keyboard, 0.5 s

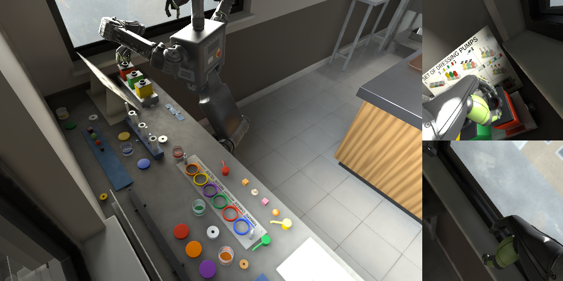R -240 651 1718, 0 100 1, -87 0 49, 49, tips 15 15 124, 24 79 125, 6 79 126, -10 40 66, -22 39 59. L -521 814 1411, -10 100 2, 74 6 67, 28, tips 16 -25 125, 24 -67 125, 6 -68 125, -10 -43 56, -22 -41 51. Base. Camera 962, 0 73 68, 100 -1 0

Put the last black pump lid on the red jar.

L> d5 f7 k1 l3 x15
